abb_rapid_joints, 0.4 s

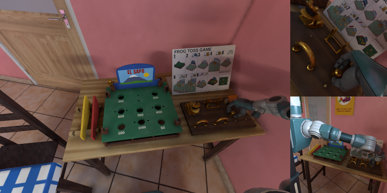R joints 45 75 -79 53 147 -39 -78, 469 -586 19, 1 0 -100, 94 33 1, 25, tips 15 27 124, 24 67 125, 6 66 125, -10 40 66, -22 39 60. Torso joints 714. Base. Head -8 50. Camera 129 -17 671, 64 -9 -77, -14 -99 0
MoveAbsJ [45.5,75.2,-79.2,52.5,146.9,-39.1,-77.5], vmax, fine, tool0;
g_MoveTo 25.0;
Set_thumb [15.5,26.6,124.3];
Set_index [24.0,66.9,125.1];
Set_middle [6.0,66.3,125.4];
Set_ring [-10.0,40.1,65.9];
Set_little [-21.6,38.8,59.8];
Set_torso [714.2];
Set_base [0.0,0.0,0.0];
Set_head [-8.0,50.0];

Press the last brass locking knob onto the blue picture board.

g_MoveTo 17.1;
Set_thumb [14.6,27.8,124.3];
Set_index [24.0,60.2,125.1];
Set_middle [6.0,62.3,125.6];
Set_ring [-10.0,40.1,65.7];
Set_little [-21.4,38.7,59.8];
Set_base [-0.2,-0.1,0.0];
